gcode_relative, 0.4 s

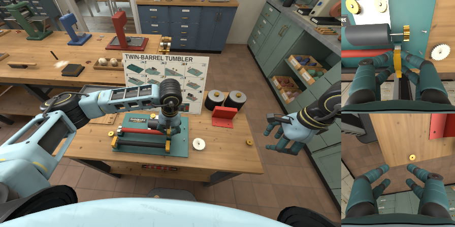R 326 -342 175, 0 0 -100, 98 -21 0, 35, tips 19 -26 131, 19 26 131, -19 26 131, -19 -26 131. L 385 31 97, -1 2 -100, -6 -100 -2, 9, tips 18 10 130, 19 -15 130, -19 -13 131, -19 12 130. Base. Camera 126 4 582, 58 5 -81, 8 -100 0

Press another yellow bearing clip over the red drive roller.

T1 G91 G1 X0.0 Y0.0 Z0.0 A0.0 B0.0 C0.0 S34.9
T2 G91 G1 X2.2 Y0.2 Z-7.4 A0.0 B0.0 C0.0 S0.0
